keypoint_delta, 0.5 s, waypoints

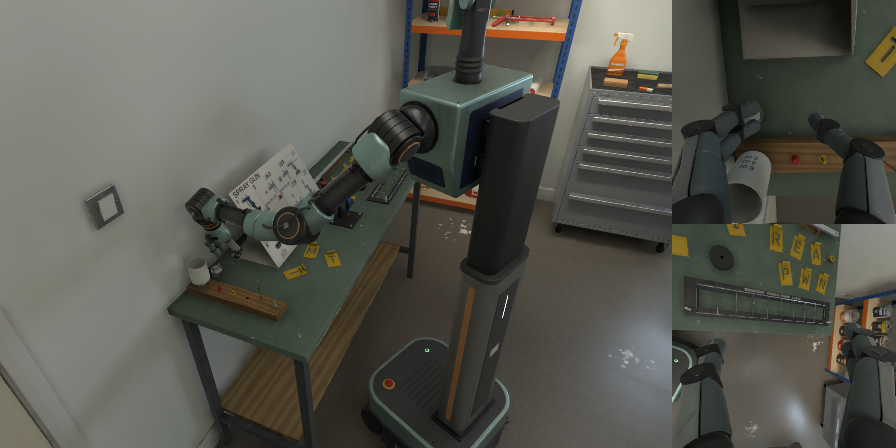R 289 714 1690, -20 86 46, 28 -40 87, 126, tips 0 -75 146, 12 74 147, -12 74 147. L -373 880 1125, 10 96 25, 88 3 -47, 54, tips 0 36 146, 12 -34 146, -12 -35 146. Base. Camera 979, -2 57 82, 100 3 0

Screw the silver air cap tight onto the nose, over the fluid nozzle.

R500501501i500500500m500500500 L491504528435508409495507480t500500499i500500500m500500500 B500500500
